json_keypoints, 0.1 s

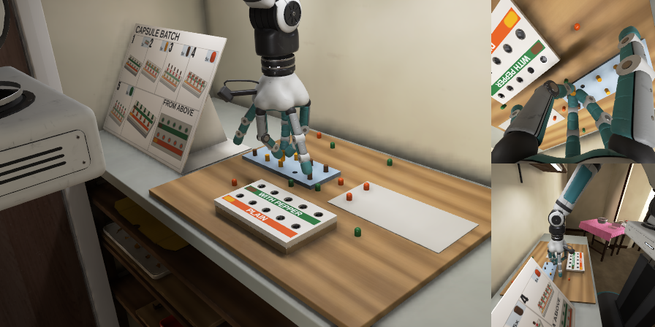R 561 65 82, 0 0 -100, 100 -1 0, 4, tips 0 -10 146, 98 -32 141, 6 8 147, -6 8 147, -100 -33 140. Base. Camera 2 -589 451, 53 74 -41, 79 -61 -8
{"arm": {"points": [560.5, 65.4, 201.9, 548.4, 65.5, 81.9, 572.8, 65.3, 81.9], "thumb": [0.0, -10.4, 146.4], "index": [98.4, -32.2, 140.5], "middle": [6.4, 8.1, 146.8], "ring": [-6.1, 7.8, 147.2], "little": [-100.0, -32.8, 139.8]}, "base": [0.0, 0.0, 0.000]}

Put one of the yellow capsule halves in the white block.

{"arm": {"points": [510.1, 57.8, 208.7, 500.1, 57.7, 88.7, 520.1, 57.8, 88.7], "thumb": [0.0, -2.1, 141.7], "index": [93.6, -30.3, 143.4], "middle": [1.0, 1.6, 142.7], "ring": [-1.1, 1.7, 142.9], "little": [-99.8, -32.7, 140.4]}, "base": [0.1, -0.1, -0.001]}
